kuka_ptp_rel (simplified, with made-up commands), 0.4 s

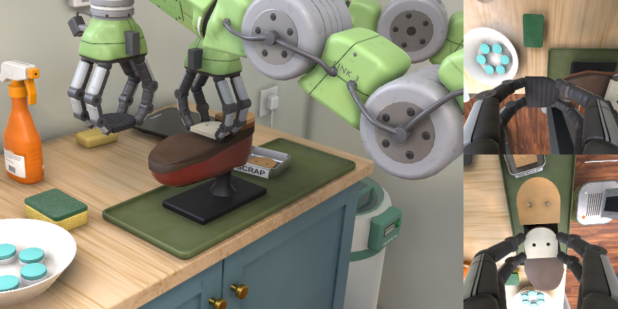R joints -21 46 44 17 51 -136 -104, 634 19 156, -1 0 -100, -100 5 1, 48, tips 19 -31 146, 18 33 146, -18 36 146, -18 -33 147. L joints 1 46 55 11 123 144 -150, 662 207 205, 0 0 -100, -4 -100 0, 43, tips 19 29 146, 18 -30 146, -18 -30 146, -18 29 146. Torso joints 730. Base. Camera -26 820 530, 56 -73 -38, -78 -62 5

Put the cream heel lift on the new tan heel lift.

R: PTP_REL {A1 0.50, A2 1.46, A3 3.43, A4 -3.10, A5 2.46, A6 -3.40, A7 1.96}
R: GRIP(33.0)
L: PTP_REL {A1 0.00, A2 -0.05, A3 0.08, A4 -0.01, A5 -0.02, A6 0.03, A7 -0.02}
L: GRIP(28.0)
